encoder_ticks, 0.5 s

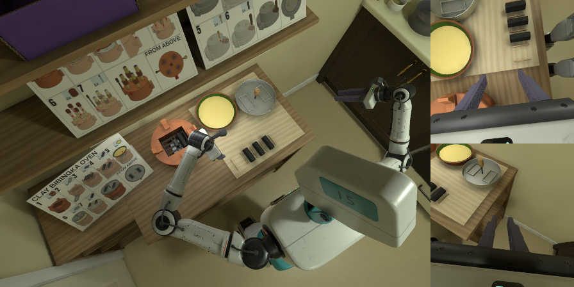R joints -14 54 55 112 -94 97 -26, 393 -493 194, 60 29 -74, 42 -91 -1, 26. L joints 82 44 -73 101 -84 86 -31, 471 130 148, 2 -31 -95, -100 -5 0, 79. Torso joints 383. Base. Camera 180 311 1229, 28 -16 -95, -51 -86 0
1885,2658,2678,3317,977,3147,1749,26,2985,2550,1213,3198,1092,3029,1697,79,383,0,0,2048

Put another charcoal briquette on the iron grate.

1885,2658,2678,3316,977,3147,1748,26,2946,2452,1157,3338,988,2981,1928,79,383,0,0,2048
